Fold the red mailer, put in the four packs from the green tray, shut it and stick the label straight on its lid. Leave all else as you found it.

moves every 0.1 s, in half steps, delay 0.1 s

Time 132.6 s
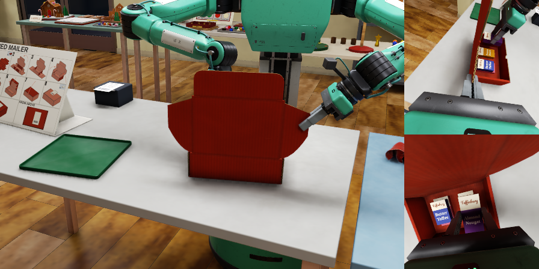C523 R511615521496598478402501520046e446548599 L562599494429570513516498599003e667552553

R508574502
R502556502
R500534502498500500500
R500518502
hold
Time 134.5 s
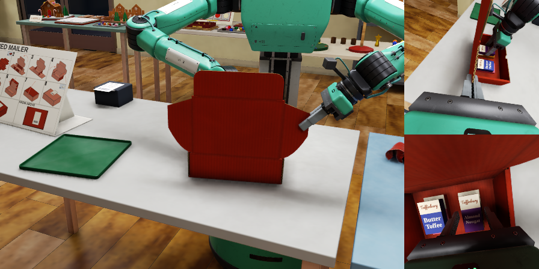C523 R513631521497598478401501516060e450557597 L562599494430570513516498599003e667552553

R500450502
R496424501500498500500
R483412503496488497497
R466418505491472492500
R445434507486456487497
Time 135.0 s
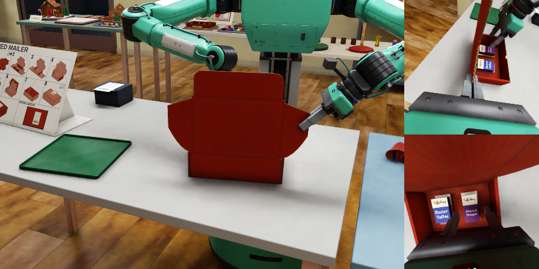C523 R509613522502597475400503506057e444549602 L562599494429570513516498599003e667552553

R429446508481444484500e430480582
R421454508479438483497
R419454508479436483500
R419456508479434483497
R421456508477434483500
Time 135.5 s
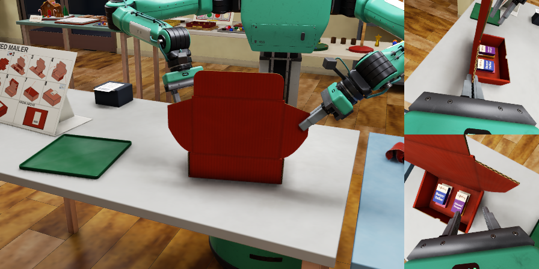C523 R489600523532589467414513452051e428546624 L562599495429570513516498599003e667552553

R423456507477434483497
R426458503479436485500
R438462491479438485497
R458470475480442486500
R481482455482448488500e539516428
